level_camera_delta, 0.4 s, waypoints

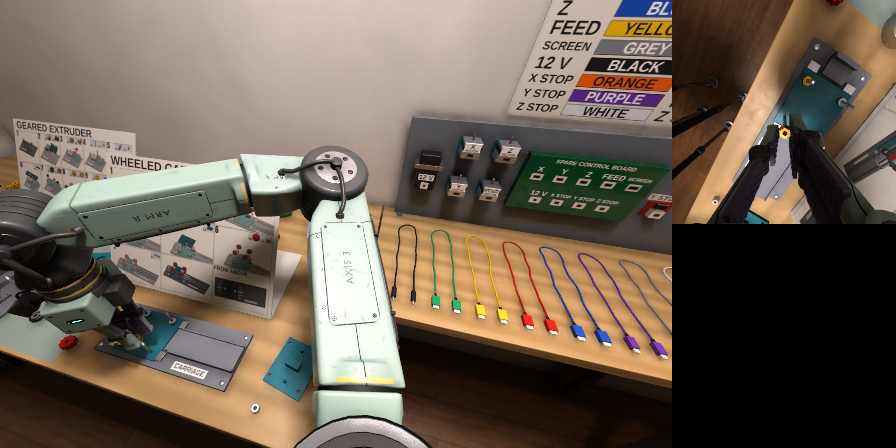R -350 438 215, 0 100 0, -26 0 97, 12. Base. Camera 521, 0 65 76, 100 0 0

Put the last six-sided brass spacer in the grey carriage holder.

R500504500500500500495
